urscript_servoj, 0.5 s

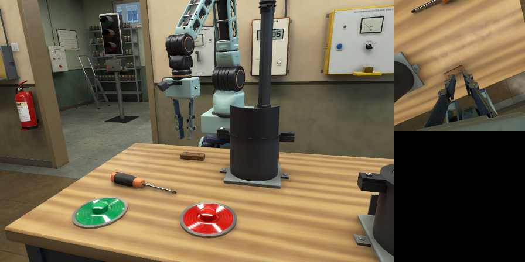R joints 15 2 1 134 0 44 -7, 333 -77 92, 0 1 -100, -13 -99 0, 24. Torso joints 318. Camera 1094 252 341, -90 -34 -28, -34 94 -4
servoj([0.2632, 0.0394, 0.0121, 2.3406, 0.0053, 0.7678, -0.1238])
rq_move(211)
set_torso([0.318])

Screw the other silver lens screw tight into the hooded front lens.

servoj([0.2657, 0.1103, 0.0106, 2.3753, 0.0035, 0.6608, -0.1832])
